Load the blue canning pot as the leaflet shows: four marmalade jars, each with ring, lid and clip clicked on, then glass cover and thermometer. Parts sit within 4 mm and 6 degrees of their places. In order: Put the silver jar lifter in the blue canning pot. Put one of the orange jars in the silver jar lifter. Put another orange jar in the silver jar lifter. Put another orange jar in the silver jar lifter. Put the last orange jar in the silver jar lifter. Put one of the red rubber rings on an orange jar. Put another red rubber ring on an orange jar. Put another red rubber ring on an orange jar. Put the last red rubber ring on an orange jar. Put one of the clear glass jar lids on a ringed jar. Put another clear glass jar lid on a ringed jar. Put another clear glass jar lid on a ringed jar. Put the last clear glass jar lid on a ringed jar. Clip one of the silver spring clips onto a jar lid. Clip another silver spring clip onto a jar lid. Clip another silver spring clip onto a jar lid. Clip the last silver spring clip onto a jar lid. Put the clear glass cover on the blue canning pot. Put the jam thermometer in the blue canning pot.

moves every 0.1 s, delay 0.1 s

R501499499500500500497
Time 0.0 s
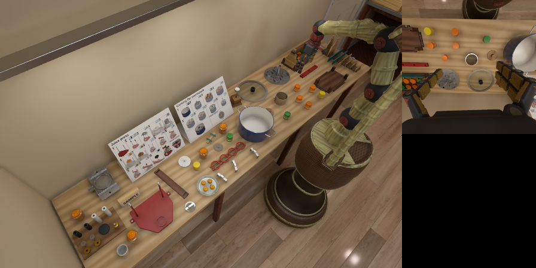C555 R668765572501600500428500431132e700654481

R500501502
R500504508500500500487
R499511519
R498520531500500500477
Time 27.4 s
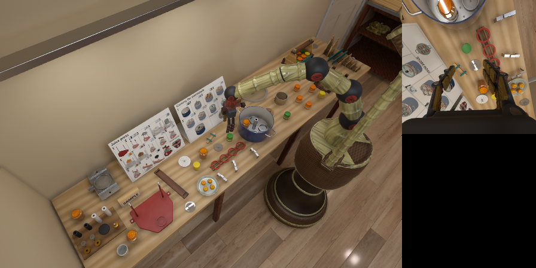C555 R536808481501600501534500406076e626690469

R450512460499485502500
R451514460500484502500
R454517462500485502500
R463526470499488501500
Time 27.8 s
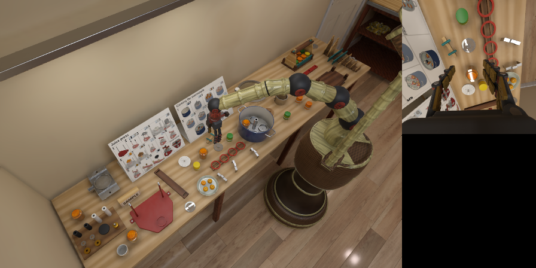C555 R514815464501600501555500416076e610709461

R475533480499492501500
R488529490500496502500
R497518496
R501507499
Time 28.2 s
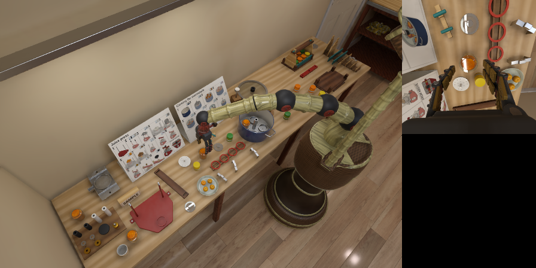C555 R503827457501600501563500422076e604723459

hold
hold
hold
hold
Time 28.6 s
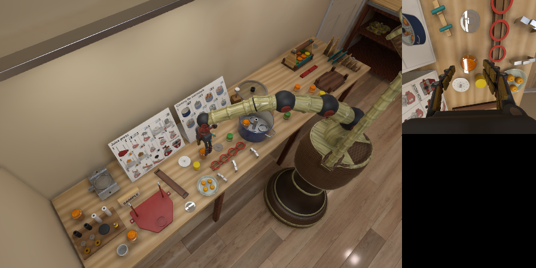C555 R503829456500600500563500422076e604723459

R502503500
R501509500
R501515500
R501517500
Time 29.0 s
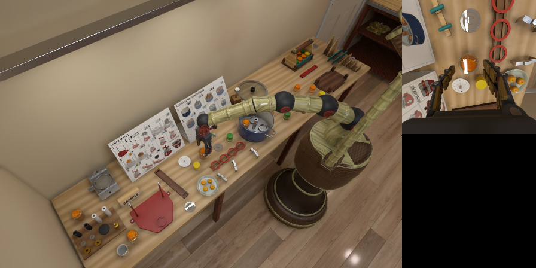C555 R503832456500600500563500422076e603726459

R502516500
R503512500
R503504500
R502500500
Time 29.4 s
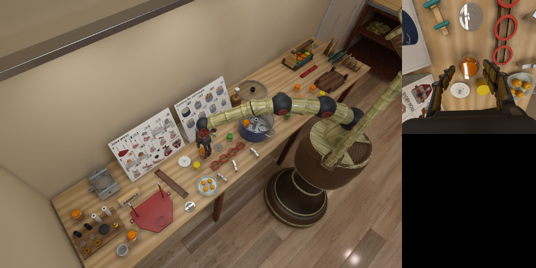C555 R503839456500600500563500422076e602729459

hold
R502498500500500500460
R502498500500500500460
R502498500500500500460
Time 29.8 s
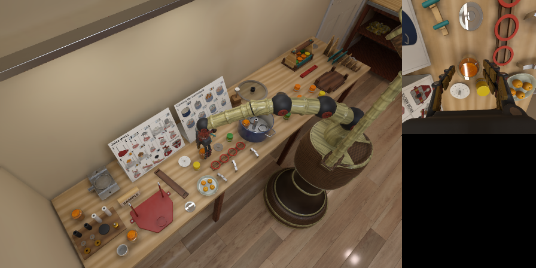C555 R503839456500600500563500422076e602729459

hold
R502498500500500500460
R502498500500500500460
R502498500500500500490
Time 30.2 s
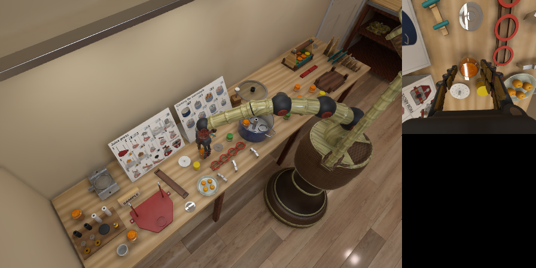C555 R503839456500600500563500422063e602730459

R502498500500500500490
R502498500500500500490
hold
hold
